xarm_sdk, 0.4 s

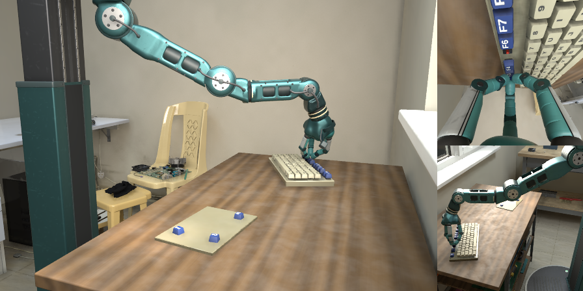R 672 167 51, -11 51 -85, -87 37 33, 1, tips 0 -10 153, 11 6 153, -3 2 150. Base. Camera 477 -1101 319, -9 98 -19, 100 9 0
arm.set_servo_cartesian([671.6, 166.8, 51.4, 158.8, 23.8, -121.9])
arm.set_gripper_position(8)
arm.move_thumb(0.0, -10.1, 153.1)
arm.move_index(11.3, 6.5, 153.0)
arm.move_middle(-3.4, 2.0, 150.2)
base.move(0.0, 0.0, 0.0)

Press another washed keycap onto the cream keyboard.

arm.set_servo_cartesian([671.6, 166.8, 51.3, 158.8, 23.7, -121.9])
arm.set_gripper_position(0)
arm.move_thumb(0.0, -8.1, 150.1)
arm.move_index(7.3, 3.5, 149.0)
arm.move_middle(-5.4, 3.0, 149.2)
